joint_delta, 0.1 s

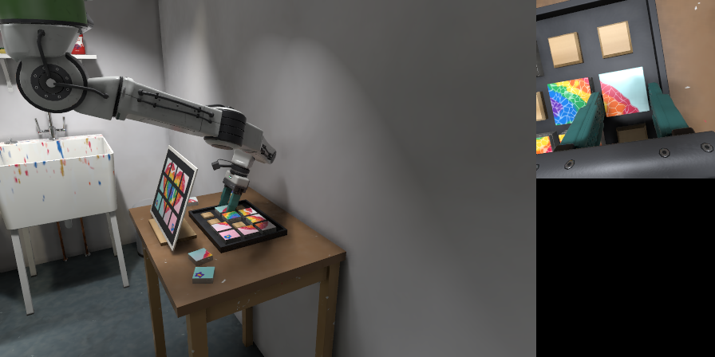R joints 33 72 -108 51 -77 81 -137, 843 11 28, -34 17 -93, 45 89 0, 54. Torso joints 502. Base. Camera -34 -734 525, 79 52 -32, 55 -84 1

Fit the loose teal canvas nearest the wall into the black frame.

R512521507535506513526510 B500500500
